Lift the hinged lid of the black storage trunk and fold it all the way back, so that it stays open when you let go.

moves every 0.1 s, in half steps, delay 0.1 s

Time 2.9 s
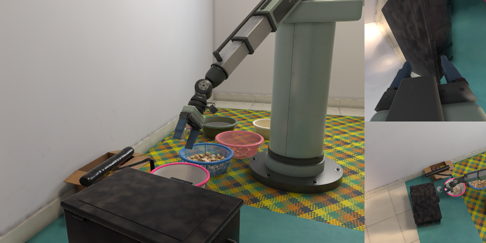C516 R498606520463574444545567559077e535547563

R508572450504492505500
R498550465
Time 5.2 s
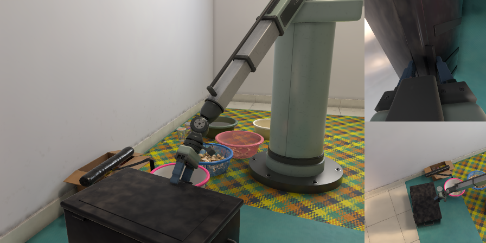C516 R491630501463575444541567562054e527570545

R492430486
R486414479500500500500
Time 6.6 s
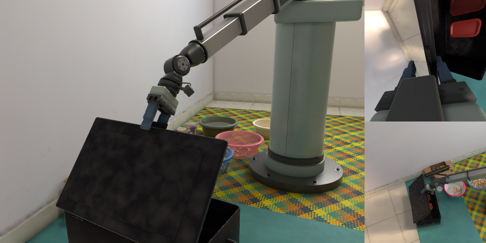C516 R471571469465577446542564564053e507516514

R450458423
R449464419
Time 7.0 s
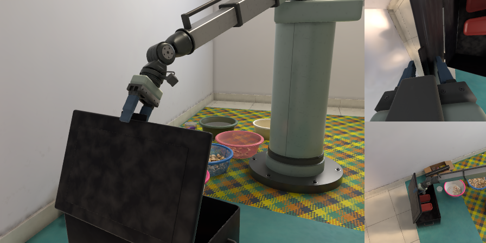C516 R460562452465577447542564564053e496509497

R446492416498500501517
R447504420
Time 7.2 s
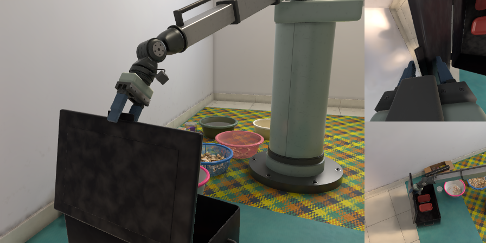C516 R454560443465577447542564564053e489509488

R451510425500500500523
R460512437
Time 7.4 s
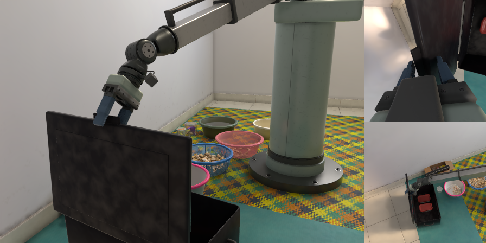C516 R448561434465577446542564564065e484510480

R467514445498500501508
R473514458
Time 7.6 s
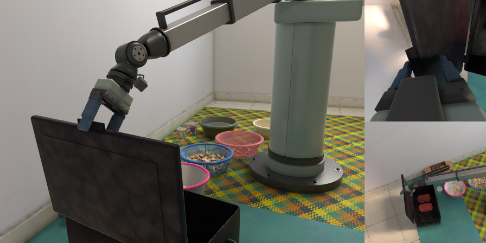C516 R443562427465577446542564564078e480512474

R478514469
R486512479
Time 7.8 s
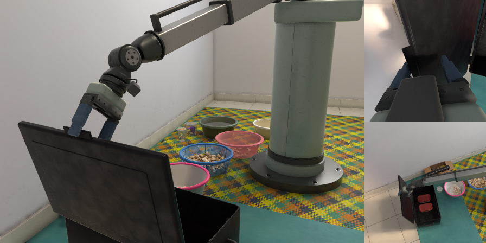C516 R440564423465576446542565564078e477513470

R492510488
R496506495
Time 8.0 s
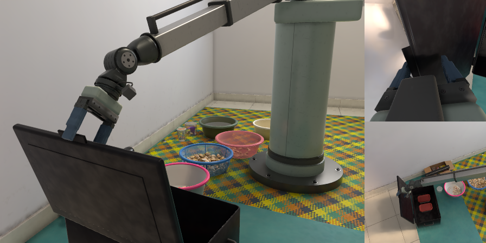C516 R439565421465576446542565564077e476514469

hold
hold
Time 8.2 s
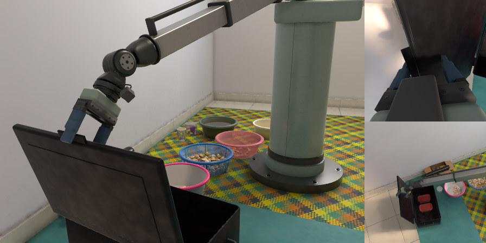C516 R439566420465576446542565564077e476514469

R504488505500500500517
R507474510
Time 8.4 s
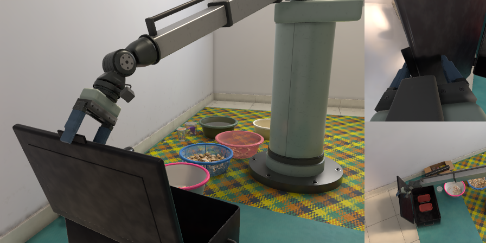C516 R439565420465576446542565564077e476513469

R513458521
R517444530
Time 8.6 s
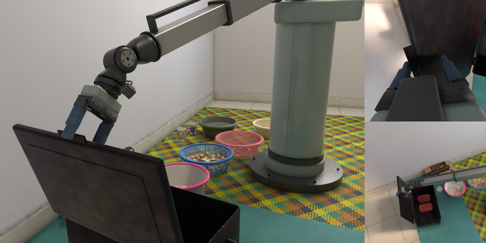C516 R440562422465576446542565564083e478509471

R523430537
R526420540
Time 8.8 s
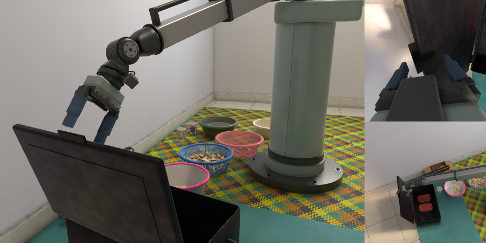C516 R442555426465576446542565564094e480502475

R527420542
R527422542
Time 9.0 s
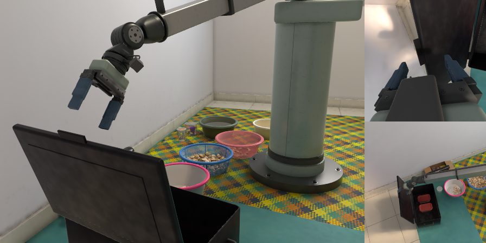C516 R445546430465576446542565564094e484494480

R522438533
R517458522
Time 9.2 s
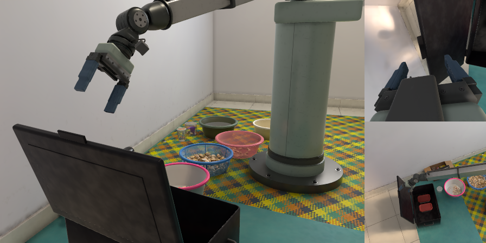C516 R448537435465576446542565564094e486487484

R507478510
hold
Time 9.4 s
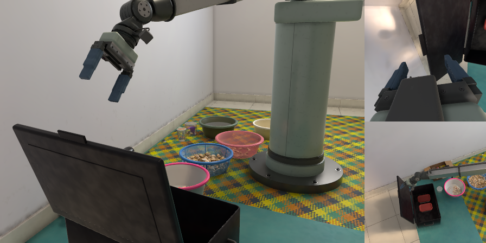C516 R450533437465576446542565564094e488484486

hold
hold
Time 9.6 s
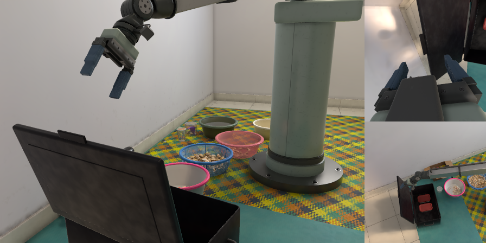C516 R450533437465576446542565564094e487484486

hold
hold
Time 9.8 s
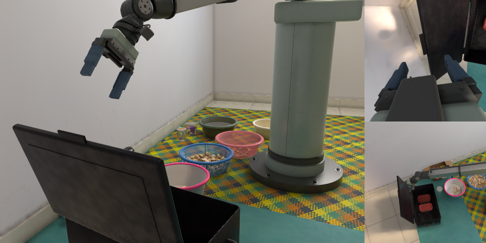C516 R450533437465576446542565564094e487485486

hold
hold
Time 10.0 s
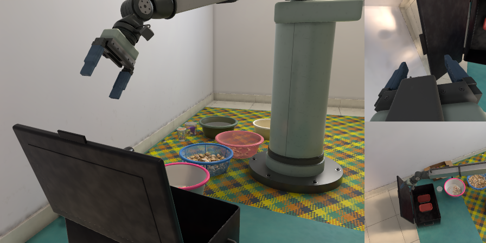C516 R450533437465576446542565564094e487485486

hold
hold
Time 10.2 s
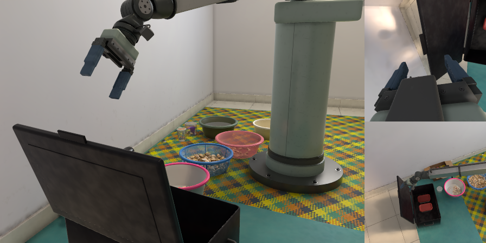C516 R450533437465576446542565564094e487485486

done
